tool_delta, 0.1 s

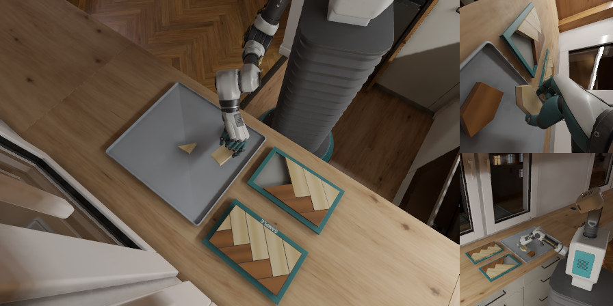R -10 785 365, -40 84 -38, 67 -2 -74, 31, tips 15 14 125, 15 73 125, 6 45 62, -10 42 56, -22 42 51. Base. Camera 851, -1 91 41, 100 1 0

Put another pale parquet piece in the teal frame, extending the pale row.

R515529490488501482485t500510499i501491499m500499501r499500500l501499501 B500500500
